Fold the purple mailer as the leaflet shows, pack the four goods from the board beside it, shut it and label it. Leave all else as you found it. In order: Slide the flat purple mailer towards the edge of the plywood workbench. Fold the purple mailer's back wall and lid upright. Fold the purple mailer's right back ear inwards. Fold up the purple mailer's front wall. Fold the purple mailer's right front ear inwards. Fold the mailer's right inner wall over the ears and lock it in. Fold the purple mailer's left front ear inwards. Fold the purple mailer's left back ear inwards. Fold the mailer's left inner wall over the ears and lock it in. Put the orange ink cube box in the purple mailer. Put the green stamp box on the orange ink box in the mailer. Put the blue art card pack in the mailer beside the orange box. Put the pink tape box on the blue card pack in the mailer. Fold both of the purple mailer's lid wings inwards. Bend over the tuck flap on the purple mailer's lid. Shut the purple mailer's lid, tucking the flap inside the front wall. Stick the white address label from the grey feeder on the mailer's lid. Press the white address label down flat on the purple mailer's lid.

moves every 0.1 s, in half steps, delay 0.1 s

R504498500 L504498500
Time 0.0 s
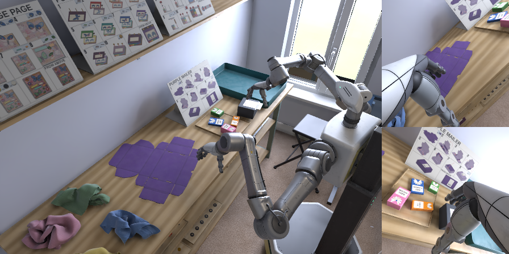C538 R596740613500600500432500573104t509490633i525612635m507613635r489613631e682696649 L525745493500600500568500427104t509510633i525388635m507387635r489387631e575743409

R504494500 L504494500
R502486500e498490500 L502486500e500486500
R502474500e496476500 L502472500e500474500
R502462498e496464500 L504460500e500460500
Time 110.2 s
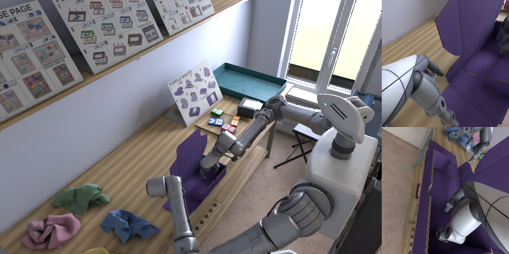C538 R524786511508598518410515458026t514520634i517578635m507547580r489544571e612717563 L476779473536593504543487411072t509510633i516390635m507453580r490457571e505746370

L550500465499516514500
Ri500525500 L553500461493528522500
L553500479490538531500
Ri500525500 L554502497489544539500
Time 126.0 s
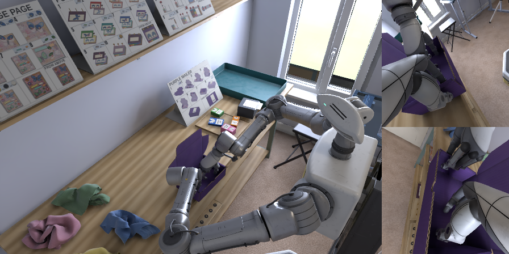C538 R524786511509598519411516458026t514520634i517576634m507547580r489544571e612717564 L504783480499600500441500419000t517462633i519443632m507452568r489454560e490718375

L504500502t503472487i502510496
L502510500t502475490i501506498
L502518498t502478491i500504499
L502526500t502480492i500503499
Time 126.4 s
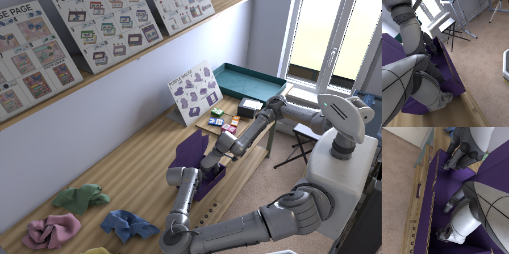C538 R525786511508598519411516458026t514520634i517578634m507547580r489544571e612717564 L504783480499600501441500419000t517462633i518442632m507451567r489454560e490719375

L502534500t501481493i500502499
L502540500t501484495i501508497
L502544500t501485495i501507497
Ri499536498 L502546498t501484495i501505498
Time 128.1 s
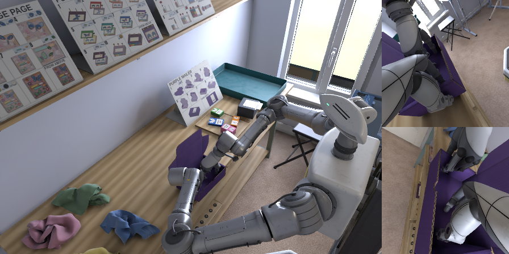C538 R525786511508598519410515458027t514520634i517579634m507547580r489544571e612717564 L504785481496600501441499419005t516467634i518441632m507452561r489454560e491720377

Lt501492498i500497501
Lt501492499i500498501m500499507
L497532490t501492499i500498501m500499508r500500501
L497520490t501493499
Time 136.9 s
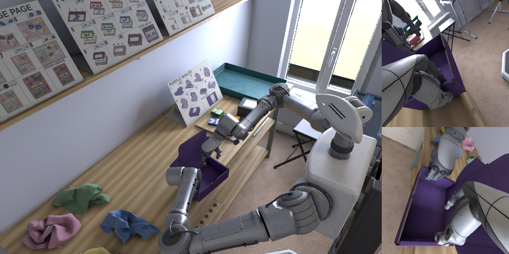C538 R526761520509599515407514466039t512513634i516589636m507547580r489544571e622701571 L503783481500600500442500419000t517461634i519441634m507451568r489454560e490719377

R535494645485536513500e607486525 L476500535500496500500t503479492i503515493
R539494641489534511500e595488516 L474500530500494500500t503479492
R543494635493532510500e590488510 L474500528502494500500t503480492
R550496631499530508500e580484505 L483500519t503480492
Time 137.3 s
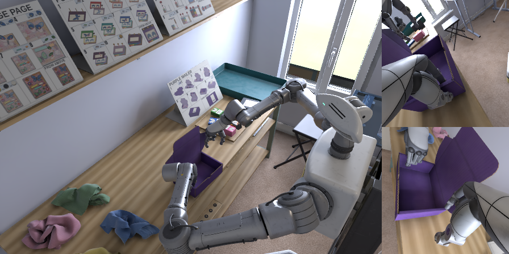C538 R532760545504600504401504486039t512513634i516589636m507547580r489544571e639698575 L499783487500600499444500417000t517461634i520441633m507451568r489454560e490719381

R556498628506526504500e574480503 L493500510500498502500
R562500624510522503500e566480500
R564498622512522501500e560478498
R566498620514520501500e554482495
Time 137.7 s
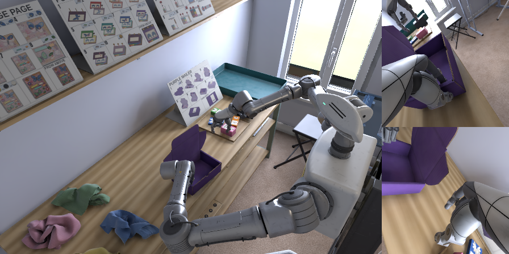C538 R543760572500600506400500505039t512513634i516589636m507547580r489544571e655694576 L496783490500600499446499416000t517461634i521441633m507451567r489454560e490719384

R566500620514520499500e544486495
R566500620514520499500e538486494
R564500620514520499500e528488496
R565504616514520501500e524492498
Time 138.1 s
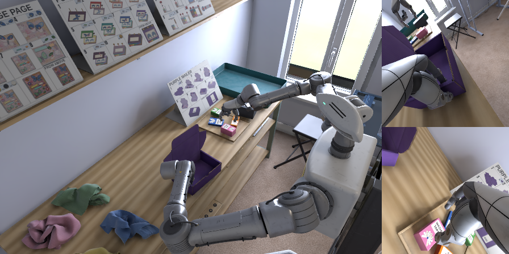C538 R556760598502599514402499519039t512513634i516589636m507547580r489544571e666690574 L496783490499600500446499416000t517461634i521441633m507451568r489454560e490719384

R561510612514518501500e516502497
R550536589510514501500
R532562558508510501500
R516562527
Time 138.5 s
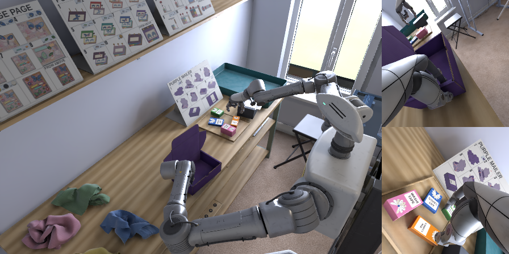C538 R568763621504597522405497531039t512513634i516589636m507547580r489544571e671689574 L496783490499600500446499416000t517460634i521441634m507451568r489454560e490719384

R505530508
hold
Lt505480493i500516493
Lt505480493
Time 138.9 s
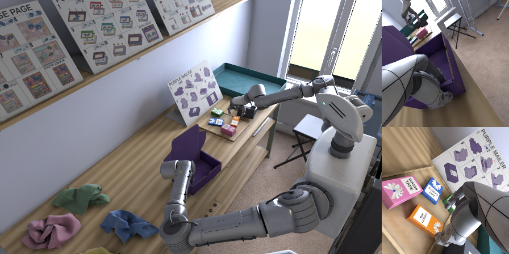C538 R571771625504597524406496533039t512513634i516589636m507547580r489544571e670694573 L496783490499600500446499416000t517460634i521441634m507451568r489454560e490719384

R500498496 Lt506480492
Lt506480492i503515493
R498496494 Lt506480492
Lt506480492
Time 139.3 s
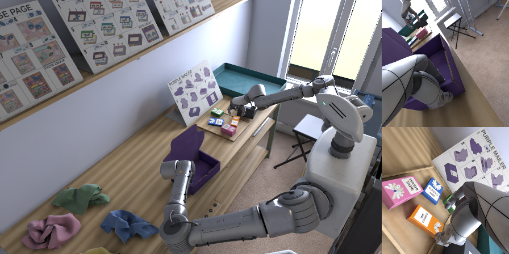C538 R571771625504597524406496533039t512513634i516589636m507547580r489544571e670694573 L496783490500600499445499416000t517461634i518441633m507451568r489454560e490719384

Lt506480492
R500498496500502500500 Lt506480492i501516493
Lt506480492
R500506498 Lt504487496i501511496
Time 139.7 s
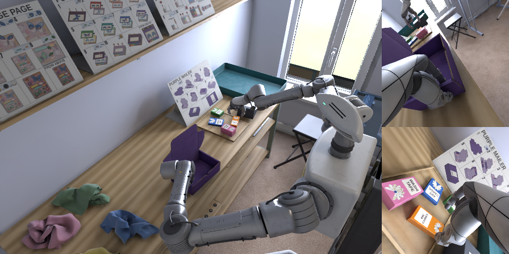C538 R570771625504597524406496533039t512513634i516589636m507547580r489544571e670694573 L496783490499600500446499416000t517460634i519441633m507451568r489454560e490719384

R502526498500502500500 Lt501497499i501503499
R504546498500504500500 L500498498t500501500i502500500
R504552498 L500494498i501499500
R502548498 L500484498
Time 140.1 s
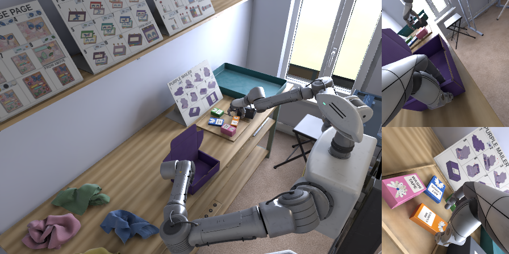C538 R571776625505597523406496535039t512513634i516589636m507547580r489544571e669698573 L496783490500600500446499416000t517462634i519440634m507451568r489454560e490719384

R500538496 L500456496t500500499i500499500
R500526496502500500500 L497430492502496498500t499503500i500497500
R502512496 L485414481504484494500t498510500i499490501m500501504r500502504
L472420468505470488500i498488501m500501506r500503507
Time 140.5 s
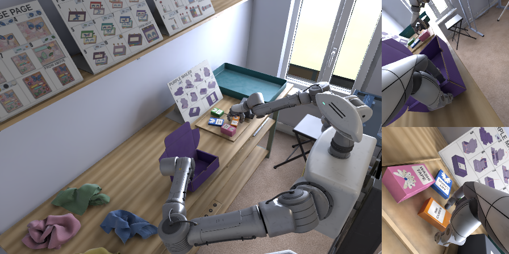C538 R571785625505597523406496535039t512513634i516589636m507547580r489544571e668704573 L496775490500600500446500416003t516463634i519437634m507451568r489454560e489715383

L457436453507456480500t499506500m500500506r500503507
L448452443510446477500m499500506r500501506
L442458438510442477500i499500500m499501506
L442458436510440477500m500500502r500499502e514476413
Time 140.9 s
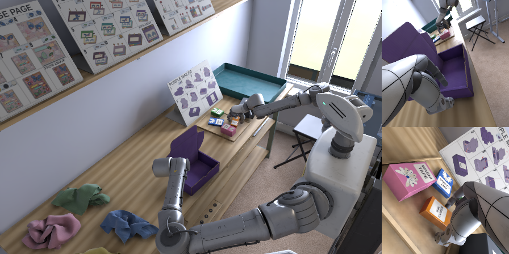C538 R571785625505597524406496535039t512513634i516589636m507547580r489544571e668705573 L488761482510599506473509404017t515472634i517425635m507452575r489457569e489710368

L444460436510440477500m500500502r500500501
L444460436510440477500m500500502
L446460438512442477500
R500498498 L453464445509448481500
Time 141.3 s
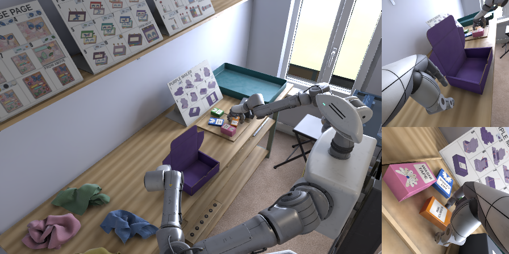C538 R571785625505597524406496535039t512513634i516589636m507547580r489544571e668705573 L477753470521596519517516403017t515472634i517426635m507453579r489457571e492705350

L472480466505470488500
L491492489502490496500
hold
L502500500
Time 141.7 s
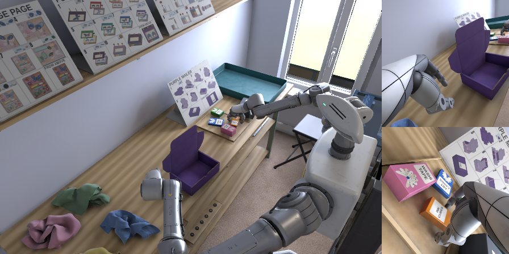C538 R571785624505597524406496535039t512513634i516589636m507547580r489544571e668705573 L470748463524593529541517410017t515472634i517426635m507453580r489457571e496702341

hold
hold
R502496498 L502498494
R502496500
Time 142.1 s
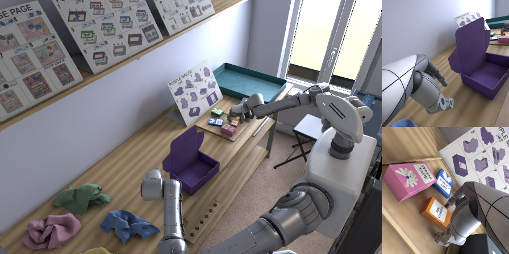C538 R571785625505597524406496535039t512513634i516589636m507547580r489544571e668705573 L471748463524593529541518410017t515472634i517426635m507453580r489457571e496702341

hold
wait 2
Ri500498500
Rt500503500i500496500
Ri500495500
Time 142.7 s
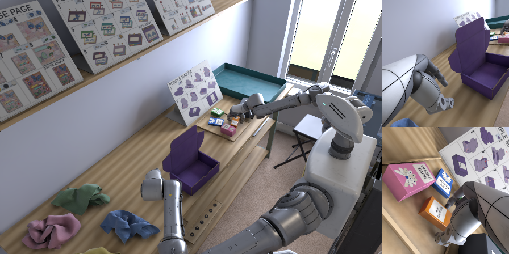C538 R571785625505597524406496535038t512513634i516587636m507547580r489544571e668705573 L471748463524593529540518410017t515472634i517426635m507453580r489457571e496702341

Ri500495500
Rt500502500i500494500
Rt500502500i500494500
Rt501503500i500494500
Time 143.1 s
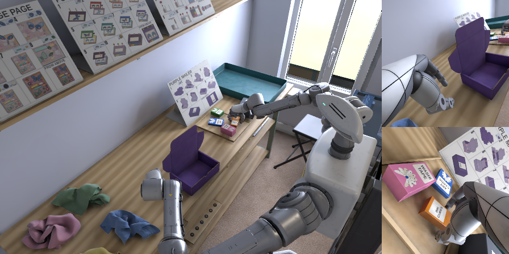C538 R571785625505597524406496535032t513516634i516580636m507547580r489544571e668705573 L471748463524593529540518410017t515472634i517426635m507453580r489457571e496702341

Rt501503500i500494500
Rt501504500i500494500
Rt501504500i500494500
Rt501505500i500493500
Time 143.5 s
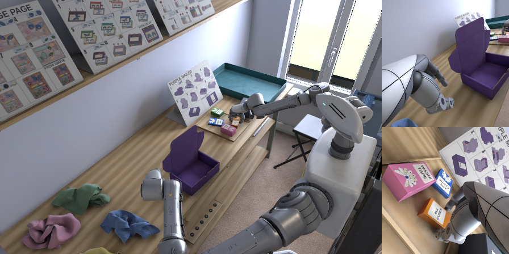C538 R571785625505597524406496535024t513520634i516574636m507547580r489544571e668705573 L471748463524593529540518410017t515472634i517426635m507453580r489457571e496702341

Ri500494499
Rt501511498i502489496m500500497r500500497
Rt501517496i502483494
R502490498t501519496i502483495m500500496r500500497
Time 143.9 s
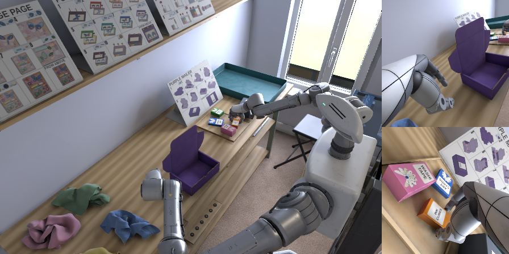C538 R571785625505597524406496535023t514520634i517572635m507547578r489544570e668705573 L471748463524593529540518410017t515472634i517426635m507453580r489457571e496702341

R502460498t501519496i502483495m500500497r500500497
R500426496t501519496m500500497r500500497
R499396492t501519496m500500497r500500497
R493390478498496500500t501518496i503482495m500500497r500501497e504428506
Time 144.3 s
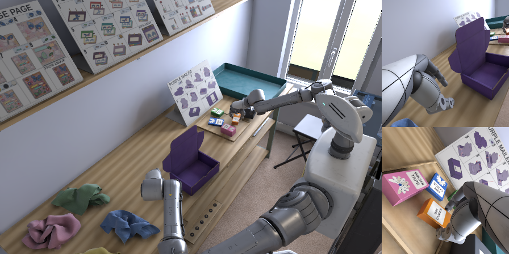C538 R571773624505597524406496535022t514521634i516571635m507547574r489544566e671697573 L471748463524593529540518410017t515472634i517426635m507453580r489457571e496702341

R479410445494488500500t501518497m500500497r500501497
R466440412490480499500t501518497m500500497r500501497
R457472389488476497500t501518497m500500497r500501497
R455488385488474497500t501519496m500501497
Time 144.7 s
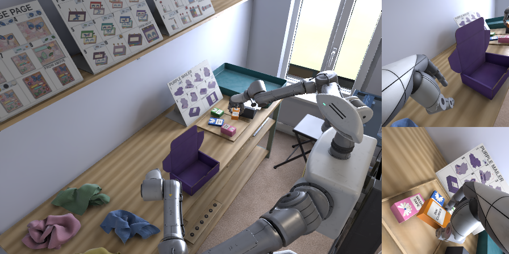C538 R566760612503598521404497526022t514521634i516571635m507547570r489545562e672688573 L471748463524593529540518410017t515472634i517426635m507453580r489457571e496702341

R455496383488474499500t501519496r500501499
R453496383488474499500t501519496r500501499
R454498381488474499500t501519496
R454498381488474499500t501519496e457508507
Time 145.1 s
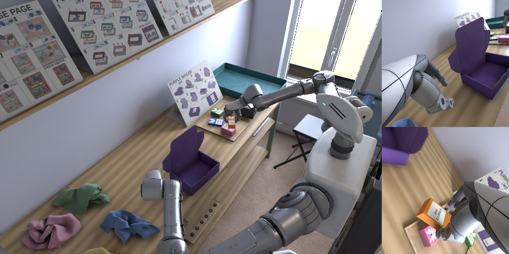C538 R556759588501599514400500509023t514521634i516571635m507548568r489546560e668689574 L471748463524593529540518410017t515472634i517426635m507453580r489457571e496702341

R453498383488474499500t501519496
R453498383488472499500t501519496
R451498385490472499500t501519496
R449500389492470501500t501519496
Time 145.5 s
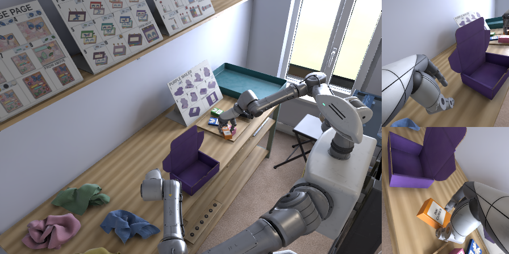C538 R545759561500600506401501487023t514521634i516571635m507548568r489546560e656692576 L471748463524593529540518410017t515472634i517426635m507453580r489457571e496702341

R443502394498466504500t501519496
R436506398502460506500t501519496
R430508403507456508500t501519496
R428510409511454511500t501519496e405520488
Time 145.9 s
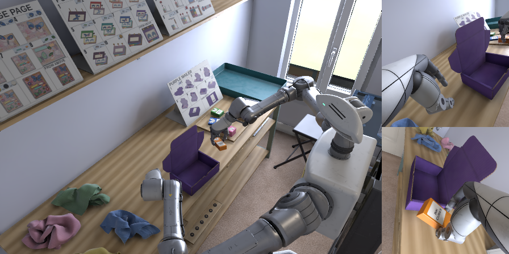C538 R532761541495600506408498461023t514521634i516571635m507548568r489546560e640698575 L471748463524593529540518410017t515472634i517426635m507453580r489457571e496702341

R423510415515452513500t501519496
R427514419515452513500t501519496
R438526432513458513500t501519496
R453530449509468511500t501519496
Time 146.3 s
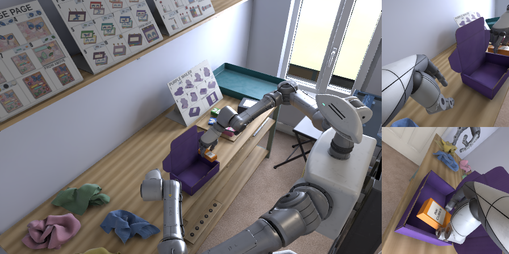C538 R518764526485598513424497436023t514521634i516571635m507548568r489546560e626700572 L470748463524593529540518410017t515472634i517426635m507453580r489457571e496702341

R478520475506484506500t501519496 L504498500
R495506492t500519496
Rt500519496
Rt500519496
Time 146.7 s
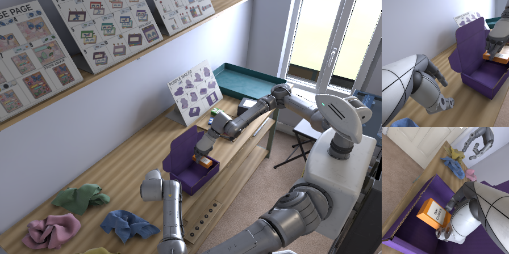C538 R513768521480597514431497428023t514521634i516571635m507548568r489546560e618704569 L470748463524593529540518410017t515472634i517426635m507453580r489457571e496702341

Rt500519496
Rt500519496
R504498502t500519496
R504500504t500519496
Rt500519496
Rt500519496
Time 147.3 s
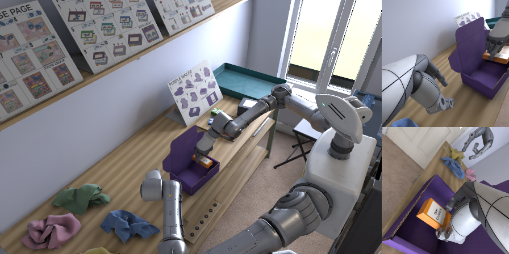C538 R513768522480597514431496428023t514521634i516571635m507548568r489546560e618704569 L470748463524593529540518410017t515472634i517426635m507453580r489457571e496702341

Rt500519496
Rt500519496
R502520498t500519496
R504552498t500519496
R504574500t500519496
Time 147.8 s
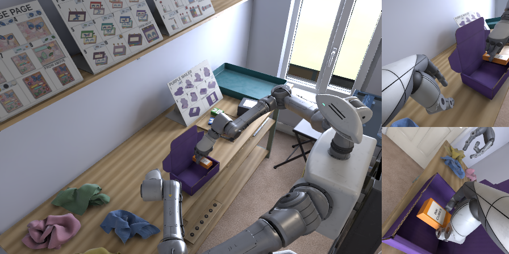C538 R513771522480597514431496428023t514521634i516571635m507548568r489546560e618705569 L471748462524593529540518410017t515472634i517426635m507453580r489457571e496702341

R504576500t500519496
R502560500t500519496
R502540498t500519496
R502520500t500519496
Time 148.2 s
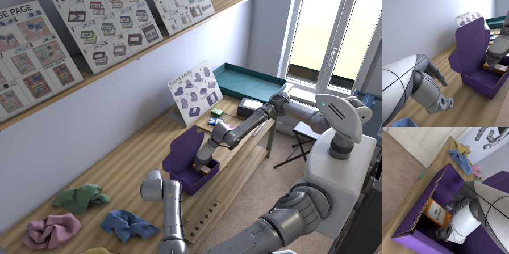C538 R513786522480597514431496428023t514521634i516571635m507548568r489546560e618715566 L470748463524593529540518410017t515472634i517426635m507453580r489457571e496702341

R504506500t500519496
Rt500519496
Rt500518496
Rt500517497i502484496
Rt500508499i501493498
Rt500499500i500499500
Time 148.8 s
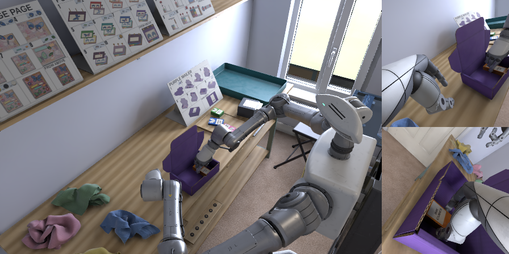C538 R513786522480597514431497428024t514520634i516573636m507548568r489546560e618716566 L470748463524593529540518410017t515472634i517426635m507453580r489457571e496702341

Ri500501500
Rt500499500
hold
Rt500498500i501501500
Rt499495500i500506500m500500502r500499502
Rt499493500i500514499m500499506r500499505
Rt499491500i500514500m500500506r500497507
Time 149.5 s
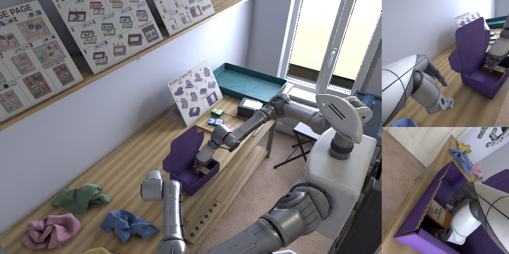C538 R513787522480597514431496428031t513516634i516578636m507548569r489546561e618716566 L470748463524593529540518410017t515472634i517426635m507453580r489457571e496702341

Rt499491500i500512500m499500507r500498507
Rt499490500i500510500m499500506r500499506
Rm500499505
Rt500497500i500504500r500500502
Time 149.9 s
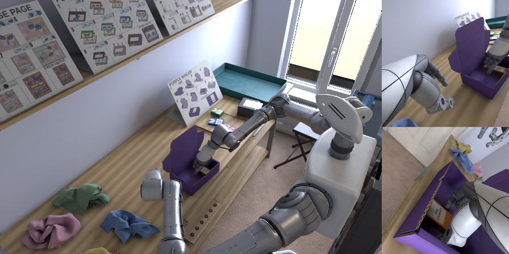C538 R513787522480597514431496428050t511504634i516594636m506547578r489543570e618716566 L470748463524593529540518410017t515472634i517426635m507453580r489457571e496702341

hold
R502496500
R502492500
R502464500
R504424500
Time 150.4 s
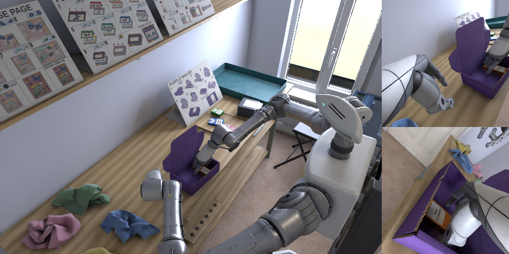C538 R513786522480597514431496428052t511503634i516597636m507547580r489543571e618716566 L470748463524593529540518410017t515472634i517426635m507453580r489457571e496702341

R504394502t500501500e499428518
R508386503498504500500e503422518
R527408524494520496500t500502500e527442520
R553442551489542491500
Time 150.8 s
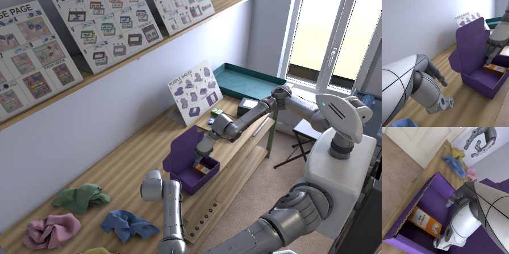C538 R513768522480597514430496429052t511504634i516597636m507547580r489543571e619704570 L471748463524593529540518410017t515472634i517426635m507453580r489457571e496702341

R573472573483558489500
R581488581481562489500
R578496589483564489500
R572498599485564489500
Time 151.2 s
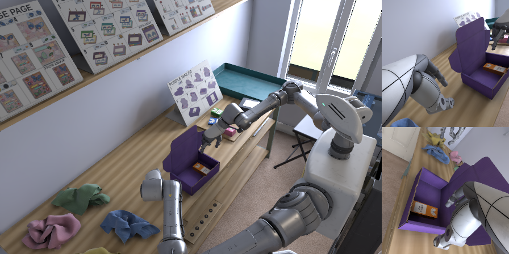C538 R526760535491599509409495458051t511505634i516597636m507547580r489543571e635701574 L471748463524593529540518410017t515472634i517426635m507453580r489457571e496702341

R561498612487560491500
R548498625490552493500
R534498632494544498500e540480501
R519498638498536500500e520480501
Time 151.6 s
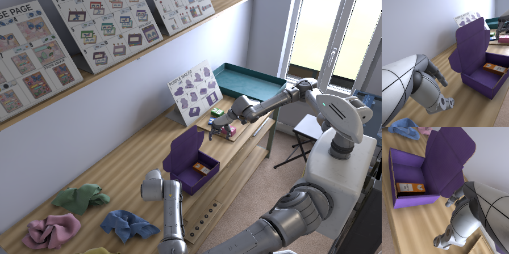C538 R539759557499600501400499499051t511505634i516597636m507547580r489543571e651698575 L471748463524593529540518410017t515472634i517426635m507453580r489457571e496702341

R509498639500532500500
R507498637502530500500
R507496637504530500500
R507498635504530500500
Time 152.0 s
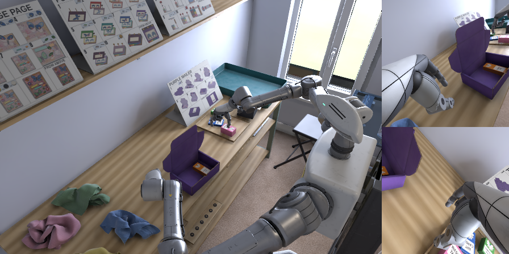C538 R542760585499600499403500523051t511505634i516597636m507547580r489543571e655695575 L471748463524593529540518410017t515472634i517426635m507453580r489457571e496702341

R507498635502530500500
R505498637502530500500
R505498637504530502500
R505498637504530502500e438508498
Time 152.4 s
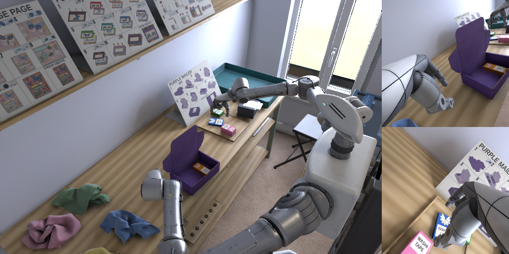C538 R543759613499600499410500543051t511505634i516597636m507547580r489543571e650696576 L471748463524593529540518410017t515472634i517426635m507453580r489457571e496702341

R508502633504528500500
R504508629504528500500
R504534600504522500500
R502564564504516500500
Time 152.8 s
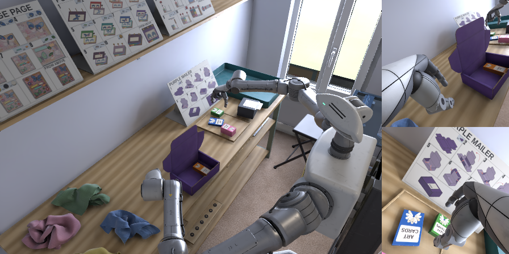C538 R544761644498600499422499562051t511505634i516597636m507547580r489543571e632700574 L471748463524593529540518410017t515472634i517426635m507453580r489457571e496702341

R502558530
R501528510
hold
R500498496
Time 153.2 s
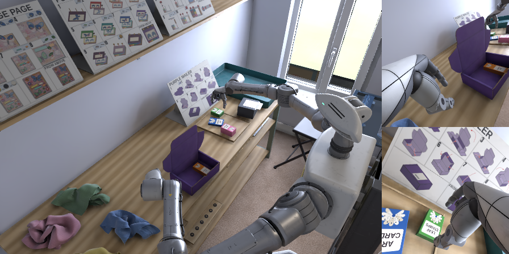C538 R545770651498600500425499566051t511505634i516597636m507547580r489543571e626705571 L471748463524593529540518410017t515472634i517426635m507453580r489457571e496702341

hold
R500500496t500498500i500502500
R502516496t499495500i500506500
R504540496t499494500i500507500
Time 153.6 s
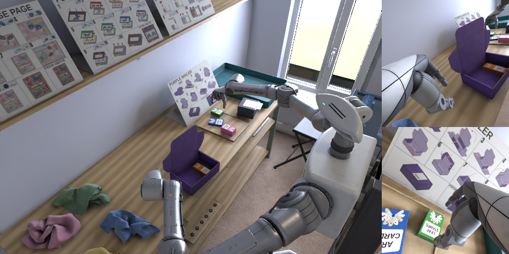C538 R544770651498600501425498566051t511505634i516597636m507547580r489543571e625705571 L471748463524593529540518410017t515472634i517426635m507453580r489457571e496702341

R504554494
R502552494
R502540496
R502532496
